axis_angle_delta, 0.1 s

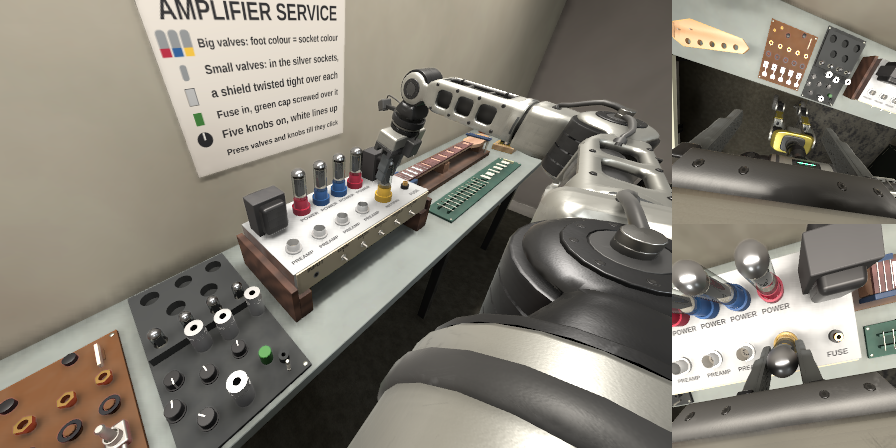R 401 -588 199, 27 -2 -96, -10 -100 0, 32. L 373 154 578, 0 0 -100, 0 -100 0, 110. Base. Head -48 38. Camera 98 -64 497, 53 -59 -61, -74 -67 0

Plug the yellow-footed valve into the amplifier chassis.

right position: -0.1 0.1 0.2; gripper: 4.7
left position: 0.0 0.0 0.0
base: 0.0 0.0 0.0
